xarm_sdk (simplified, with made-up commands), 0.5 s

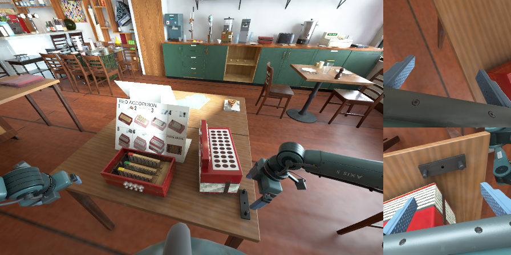R 370 -247 122, 6 25 -97, -96 27 1, 110. L 417 454 124, 39 30 -87, 61 -79 -1, 107. Base. Head -4 38. Camera 115 -6 629, 78 -6 -62, -7 -100 0
right.set_servo_cartesian([369.9, -247.0, 121.8, 179.4, 14.8, -105.6])
right.set_gripper_position(848)
left.set_servo_cartesian([417.4, 454.2, 124.0, -179.6, -29.4, 37.4])
left.set_gripper_position(823)
base.move(0.0, 0.0, 0.0)
head.move(-4.2, 38.2)

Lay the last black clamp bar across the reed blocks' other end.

right.set_servo_cartesian([370.0, -247.5, 98.6, 179.5, 14.8, -105.4])
left.set_servo_cartesian([417.2, 454.2, 123.9, -179.6, -29.4, 37.4])
base.move(0.1, 0.1, 0.0)
